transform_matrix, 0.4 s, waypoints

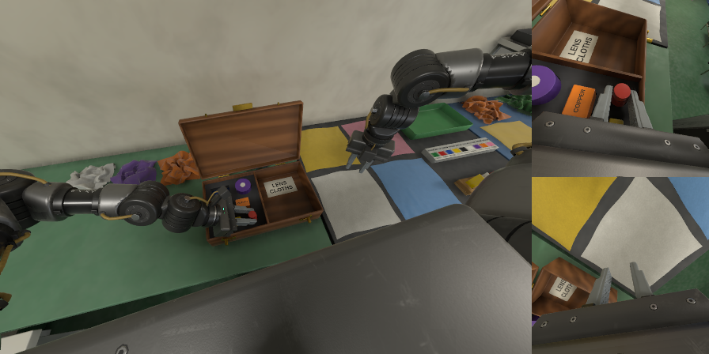R 374 -409 146, 0 0 -100, -67 -75 0, 32. L 338 -38 75, -3 -79 -62, -100 3 0, 27. Base. Camera 118 -21 610, 54 -17 -83, -29 -96 0
right matrix: 0.747 -0.665 -0.002 0.374 -0.665 -0.747 0.003 -0.409 -0.004 0.000 -1.000 0.146; gripper: 0.032
left matrix: -0.017 -0.999 -0.028 0.338 -0.618 0.032 -0.786 -0.038 0.786 0.004 -0.618 0.075; gripper: 0.027
base: 0.000 0.000 0.000

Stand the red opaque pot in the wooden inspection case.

right matrix: 0.747 -0.665 -0.003 0.374 -0.665 -0.747 0.002 -0.409 -0.003 0.000 -1.000 0.146
left matrix: -0.024 -0.999 -0.021 0.339 -0.616 0.031 -0.787 -0.038 0.787 -0.006 -0.617 0.070; gripper: 0.000
base: 0.001 0.000 0.000
